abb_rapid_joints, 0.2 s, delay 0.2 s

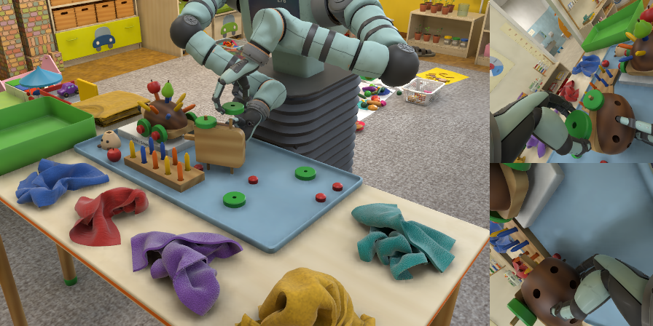R joints 92 -1 -106 89 50 -111 -20, 471 134 81, 97 15 21, 20 4 -98, 34, tips 13 7 104, 13 68 105, 5 38 53. L joints 56 63 -34 124 85 -94 72, 501 183 185, 0 -1 -100, -94 35 0, 46, tips 13 -9 104, 20 -68 105, 5 -68 105. Torso joints 192. Base. Camera 1280 909 609, -66 -58 -47, -66 75 -1
T_ROB_R: MoveAbsJ [92.1,-0.9,-106.1,89.3,50.1,-110.9,-20.4], vmax, fine, tool0;
T_ROB_R: g_MoveTo 33.7;
T_ROB_R: Set_thumb [12.8,6.5,104.4];
T_ROB_R: Set_index [12.6,68.0,104.5];
T_ROB_R: Set_middle [5.2,37.7,52.9];
T_ROB_L: MoveAbsJ [55.5,63.4,-34.1,124.1,85.1,-94.4,71.7], vmax, fine, tool0;
T_ROB_L: g_MoveTo 46.4;
T_ROB_L: Set_thumb [13.0,-8.9,104.5];
T_ROB_L: Set_index [20.1,-67.6,105.1];
T_ROB_L: Set_middle [5.5,-68.3,105.1];
Set_torso [191.9];
Set_base [0.0,0.0,0.0];

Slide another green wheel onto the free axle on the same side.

T_ROB_R: MoveAbsJ [92.1,-0.8,-106.1,89.4,50.0,-111.0,-20.3], vmax, fine, tool0;
T_ROB_R: g_MoveTo 19.0;
T_ROB_R: Set_thumb [13.9,36.5,98.4];
T_ROB_R: Set_index [14.8,43.9,100.7];
T_ROB_L: MoveAbsJ [54.8,62.9,-34.4,124.0,84.1,-93.9,71.4], vmax, fine, tool0;
T_ROB_L: g_MoveTo 31.4;
T_ROB_L: Set_thumb [13.8,-20.5,103.5];
T_ROB_L: Set_index [19.3,-60.8,104.4];
T_ROB_L: Set_middle [5.5,-62.4,104.1];
Set_base [0.0,0.2,0.0];
